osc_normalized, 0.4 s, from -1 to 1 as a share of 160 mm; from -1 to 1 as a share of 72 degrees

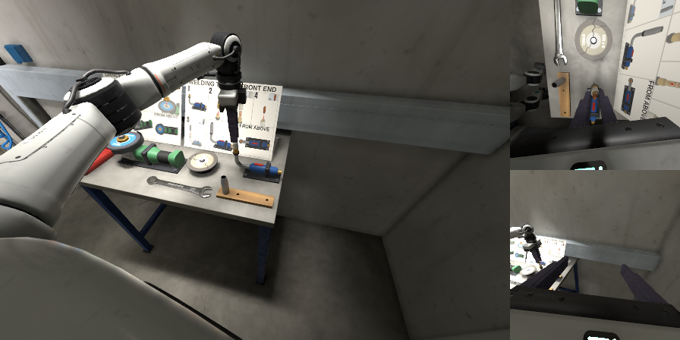R 404 -245 468, 88 37 -29, 37 -93 -9, 128. L 600 323 166, 0 0 -100, 93 37 0, 19. Base. Head 25 43. Camera 145 35 511, 66 31 -69, 42 -91 0

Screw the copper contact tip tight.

[0.000, 0.000, 0.000, 0.000, 0.000, 0.000, -1.00, 0.002, -0.001, -0.002, 0.000, -0.002, -0.149, 1.00, 0.000, 0.000, 0.000, 0.000, 0.000]
